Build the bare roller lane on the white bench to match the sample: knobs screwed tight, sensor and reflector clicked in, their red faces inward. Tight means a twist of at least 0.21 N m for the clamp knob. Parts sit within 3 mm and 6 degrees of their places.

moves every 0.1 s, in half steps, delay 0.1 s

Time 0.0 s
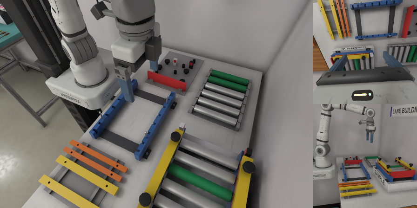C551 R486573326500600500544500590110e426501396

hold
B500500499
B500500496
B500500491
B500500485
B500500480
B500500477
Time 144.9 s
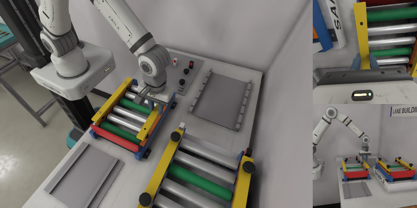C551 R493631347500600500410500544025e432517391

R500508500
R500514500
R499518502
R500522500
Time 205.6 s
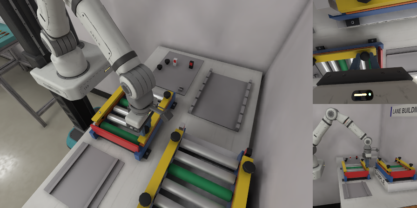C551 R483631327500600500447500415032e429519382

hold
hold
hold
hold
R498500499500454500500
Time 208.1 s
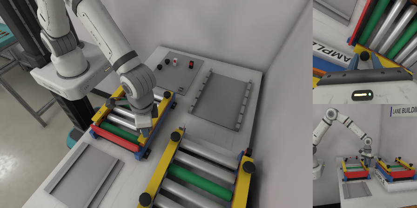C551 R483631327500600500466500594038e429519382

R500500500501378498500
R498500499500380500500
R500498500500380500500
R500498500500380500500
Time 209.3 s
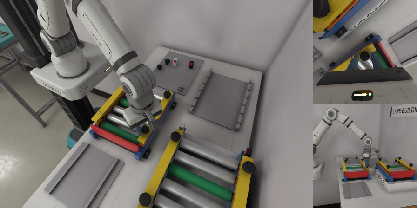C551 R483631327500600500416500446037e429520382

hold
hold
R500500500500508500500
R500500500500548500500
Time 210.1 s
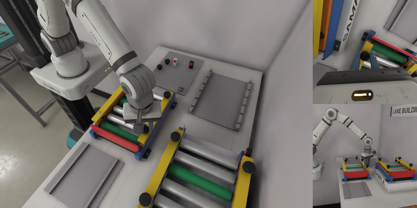C551 R483631327500600500401500514027e429520382

R499500502499620502500
R499500502499622502500
R499500502500622500500
R499500502502622501500
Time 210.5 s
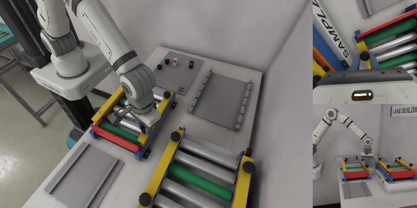C551 R483631327500600500436500577027e429519382

R499500502502620501500
R499500502502620501500
R499500502502622501500
R499500502502622501500
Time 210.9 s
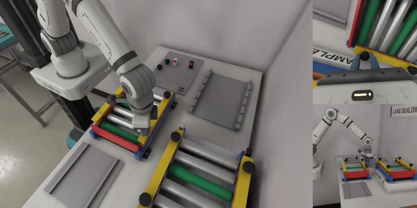C551 R483631327500600500524500597027e429519382

R499498502502622501500
R499498502500620500500
R499498502500620500500
R499498502500622500500
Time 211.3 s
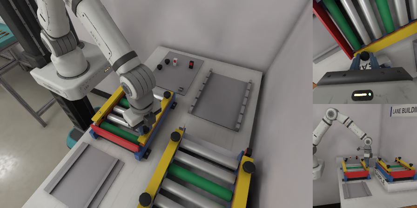C551 R483631327500600500582500557027e429519382

R499498502502622501500
R499498502502622501500
R500498503500622500500
R500498503499622502500
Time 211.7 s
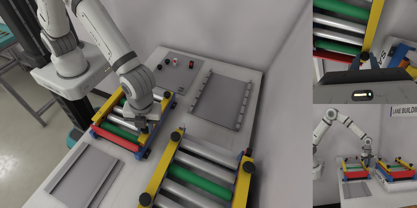C551 R483631327500600500594500466027e429519382

R500498503499620502500
R500498503502620501500
R500498503502620501500
R500498503500622500500
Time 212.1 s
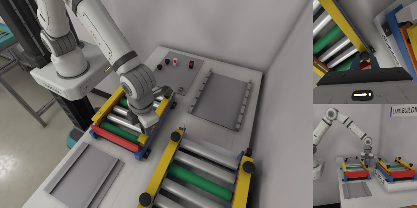C551 R483631327500600500539500408027e429520382

R500498503500622500500
R500498503500622500500
R500498503500614500510
R500498500500574500509
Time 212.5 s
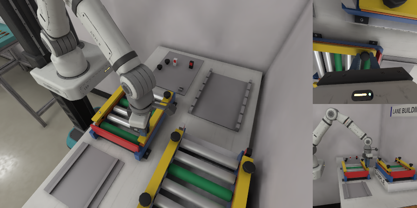C551 R483631327500600500458500409028e429519382

R500498500500532500500
hold
hold
hold
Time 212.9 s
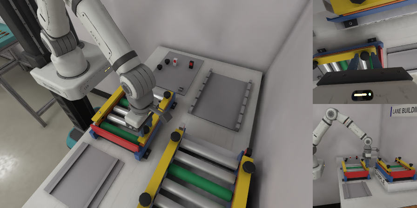C551 R483631327500600500446500416037e429520382

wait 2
R500500500500452500500
R499500502500406500500
R499500502500380500500
R500498500501380498500
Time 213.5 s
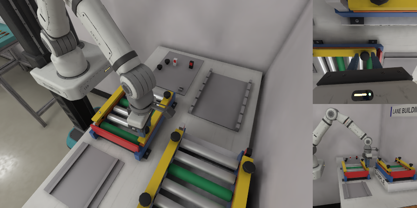C551 R483631327500600500483500401037e429519382

R500498500501380498500
R500500500500380500500
R500500500500378500500
R500500500500378500500
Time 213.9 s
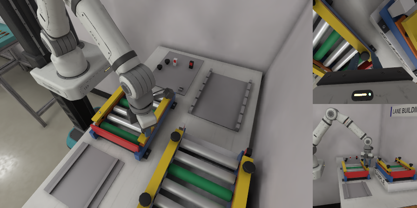C551 R483631327500600500553500415037e429519382

R500500500500378500500
R500500500500380500500
R500500500500380500500
R500500500502380501500
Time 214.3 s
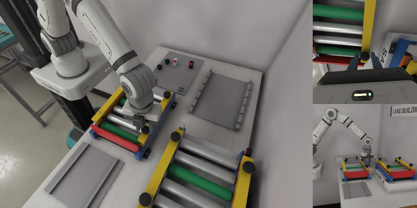C551 R483631327500600500600500493037e429519382

R499498502502378501500
R500498500501378498500
R500500500501378498500
R500500500500380500500
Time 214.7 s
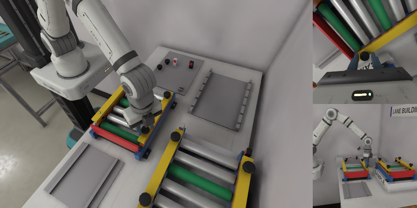C551 R483631327500600500579500562037e429519382

R500500500500380500500
R500498500500378500500
R498500499500378500500
R500500500500378500500
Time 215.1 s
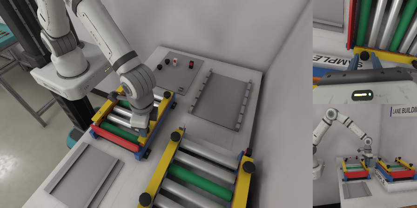C551 R483631327500600500496500600037e429520382

R499500502501380498500
R499498502501380498500
R500498500500380500500
R500500500500378500500
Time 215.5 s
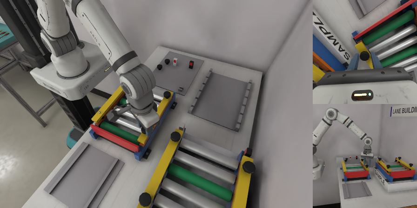C551 R483631327500600500431500572037e429519382

R500500500500378500500
R500500500501378498500
R500500500501380498500
R500500500500388500500
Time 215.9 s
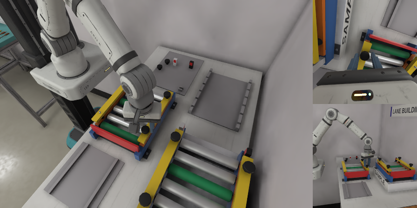C551 R483631327500600500401500486037e429520381

R500500500500426500500
R500498500500468500500
hold
R500500500500500500463
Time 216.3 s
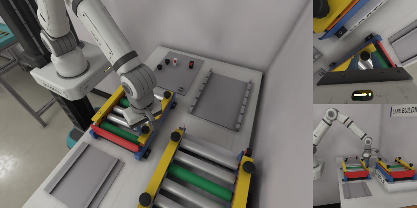C551 R483631327499600500416500446037e429520382

hold
hold
hold
R500498500500508497500
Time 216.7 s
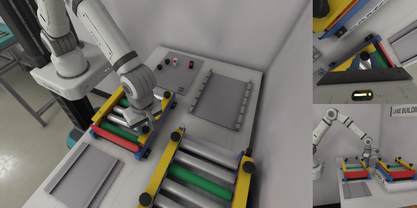C551 R483631327499600500416500446028e429520382

R500498500498546499500
R500498500500590500500
R500498500500616500500
R500498500500620500500
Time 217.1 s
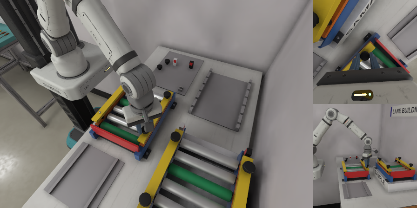C551 R483631327500600500404500473028e429520382

R500498500500620500500
R500498500500620500500
R499498502500622500500
R499498502499622502500
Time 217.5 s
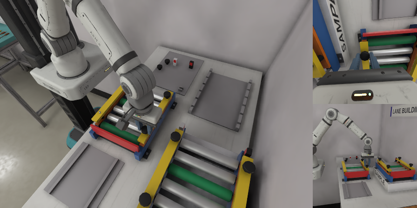C551 R483631327500600500421500561028e429520382

R499498502499622502500
R499498502499620502500
R499498502500620500500
R499498502500622500500
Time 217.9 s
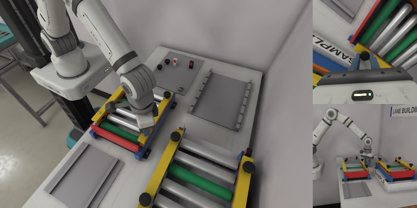C551 R483631327500600500482500598028e429520382

R499498502500622500500
R499498502500622500500
R499498502500620500500
R499498502499622502500
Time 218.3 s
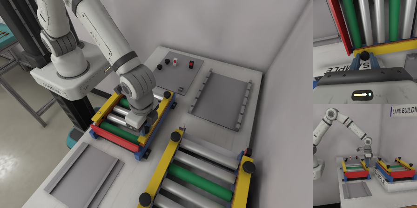C551 R483631327500600500569500572028e429519382

R499498502499622502500
R499498502502622501500
R499498502502620501500
R500498503500620503500
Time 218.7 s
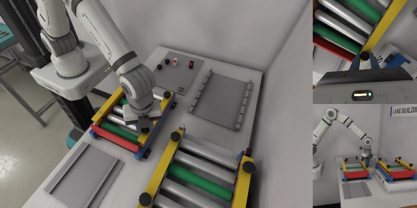C551 R483631327501600500600499497028e429520381

R500498503499622502500
R500498503500622503500
R500498503502622501500
R500498503502620501500
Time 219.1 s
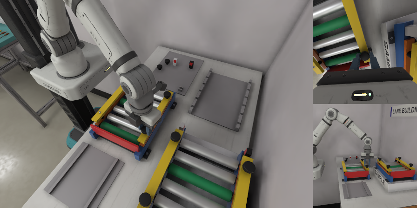C551 R483631327500600500565500424028e429519382

R500498503502620501500
R500498503500620500500
R500498503500622500500
R502498501500614500510
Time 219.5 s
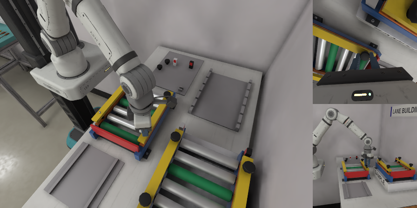C551 R483631327500600500488500401028e429519382

R502498501500576500509
R500498500
hold
R499498502500500500500
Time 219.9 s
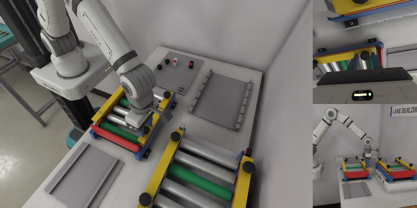C551 R483631327500600500446500416037e429519382

R499500502
R500500500
hold
hold
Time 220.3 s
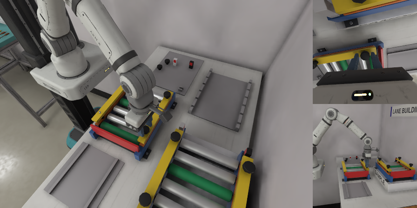C551 R483631327500600500446500416037e429519382

hold
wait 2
R500500500500454500500
R500498500500408500500
R500498500500380500500
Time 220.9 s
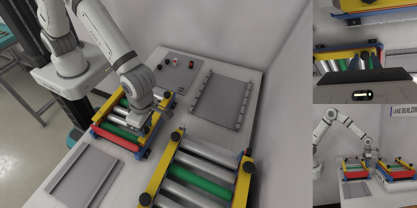C551 R483631327500600500473500404037e429519382

R499498502500378500500
R499500502501378498500
R500500500503380500500
R500500500500380500500
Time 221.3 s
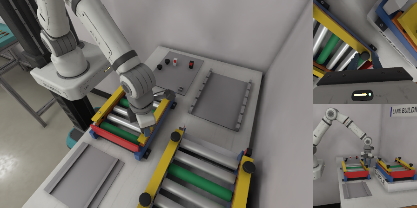C551 R483631328500600500545500411037e429519382

R500500500500380500500
R499500502500378500500
R498500499500378500500
R500500500500380500500
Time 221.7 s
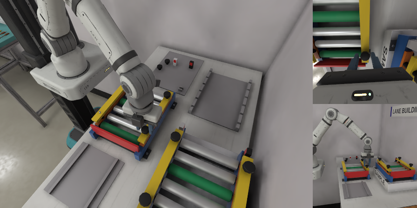C551 R483631327500600500596500473037e429519382

R500498500500380500500
R500500500500380500500
R500500500501378498500
R500500500502378501500
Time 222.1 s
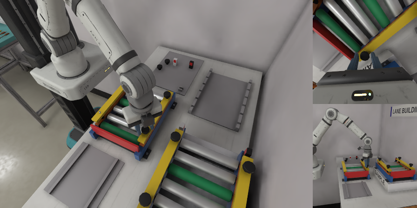C551 R483631327500600500579500562037e429519382

R500498500500380500500
R500500500500380500500
R499500502500380500500
R500500500500378500500
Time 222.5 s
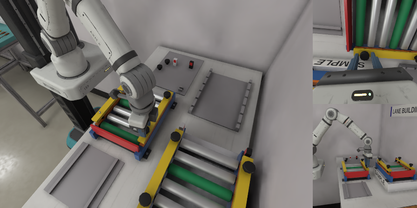C551 R483631327500600500508500600037e429519382

R500500500500378500500
R500500500500380500500
R500500500500380500500
R500498500501378498500
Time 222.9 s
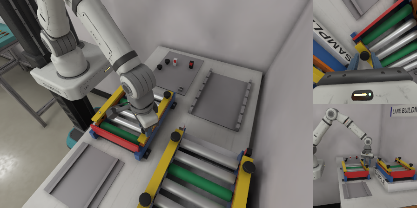C551 R483631327500600500439500579037e429520382

R500498500501378498500
R498498499500380500500
R500500500500380500500
R500500500500380500500
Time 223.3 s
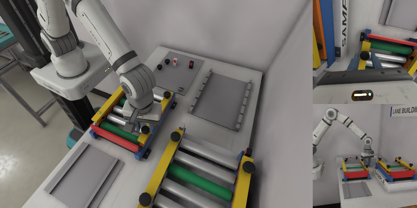C551 R483631327500600500400500497037e429520382

R499500502500386500500
R499500502500424500500
hold
hold
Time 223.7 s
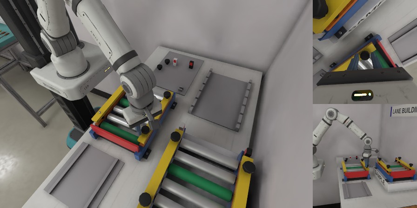C551 R483631328500600500416500446037e429520382

R500500500500500500463
R500498500
hold
hold
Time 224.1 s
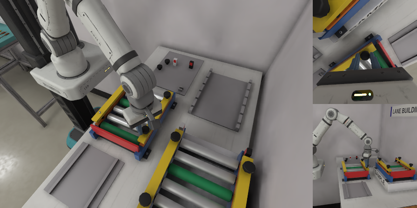C551 R483631327499600500416499446028e429520382

R500498500501508498500
R500498500500546500500
R500498500500588500500
R500498500498614499500
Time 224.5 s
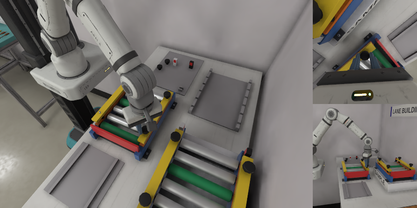C551 R483631327500600500407500463028e429520382

R500498500500620500500
R500498500500620500500
R500498500500620500500
R498498499499620502500
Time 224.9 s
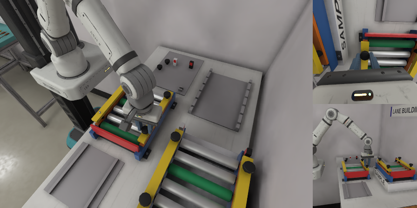C551 R483631327500600500415500552028e429520382

R498498499499620502500
R497498500499618502500
R497498500499618502500
R497498500499620502500
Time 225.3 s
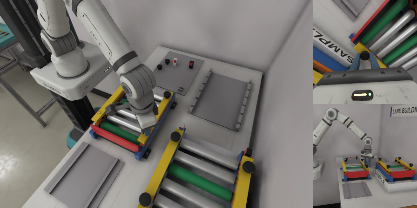C551 R484631327500600500470500595028e429520382

R497498500499620502500
R497498500499620502500
R498498503499620502500
R498498503499620502500
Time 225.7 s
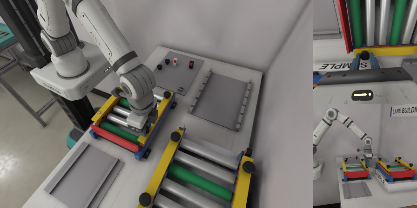C551 R484631327501600500558500581028e429520382

R498498503500612503500
R498498503500576503500
hold
R499498504500510500500
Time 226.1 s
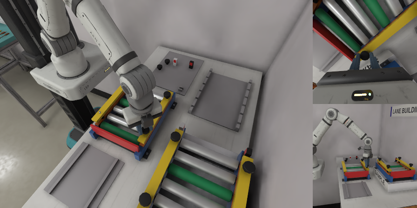C551 R483631327500600500591500542028e429520382

hold
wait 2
R499498504502502501510
hold
hold
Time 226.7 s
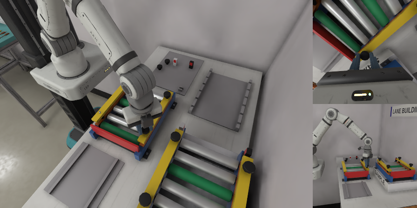C551 R483631327500600500591500541031e429520382

R500500500500502500500
R498492499
R500478500
R503458512500494500503
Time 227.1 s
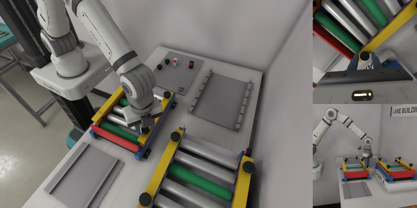C551 R483631327500600500592500540038e429519382

R507444533500484500500
R512448564500474500500
R515470592500466500500
R519496610500464500500
